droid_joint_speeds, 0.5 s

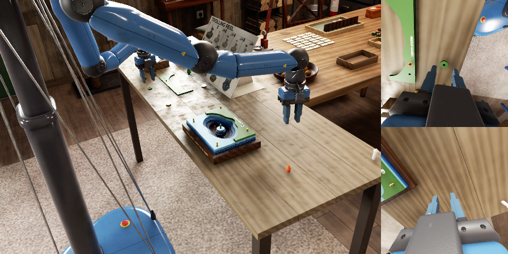R joints 12 49 36 0 -85 -84, 678 -337 123, 0 0 -100, 95 -30 0, 29. L joints 32 4 96 0 -100 -122, 400 418 56, 0 -1 -100, -100 -1 0, 39. Torso joints 777. Base. Camera -68 -1200 830, 32 78 -54, 90 -43 -8

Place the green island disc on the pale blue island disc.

[0.00, 0.00, 0.00, 0.00, 0.00, 0.00, 0.69, 0.00, 0.00, -0.10, 0.00, 0.10, 0.00, 0.59, 0.000, 0.000, 0.000, 0.000]
